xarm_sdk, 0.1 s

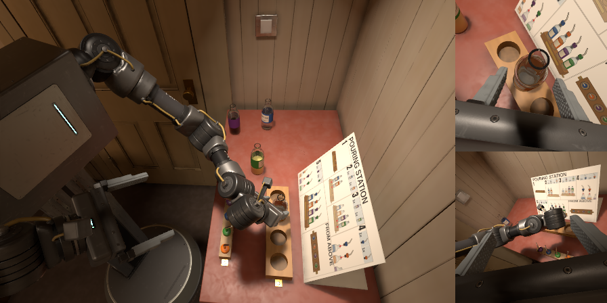R 445 6 515, 37 84 -40, 81 -50 -31, 110. L 588 292 145, 20 62 -76, 96 -29 1, 68. Base. Camera 709 -110 944, -37 52 -77, 87 49 -8
right.set_servo_cartesian([444.8, 6.2, 514.6, -142.5, -59.8, 24.7])
right.set_gripper_position(850)
left.set_servo_cartesian([587.8, 291.7, 145.0, 178.9, -40.9, 74.0])
left.set_gripper_position(528)
base.move(0.0, 0.0, 0.0)

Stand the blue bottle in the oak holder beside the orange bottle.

right.set_servo_cartesian([444.7, 6.3, 514.6, -142.6, -59.8, 24.8])
left.set_servo_cartesian([590.1, 324.0, 170.2, 172.3, -40.7, 76.2])
left.set_gripper_position(559)
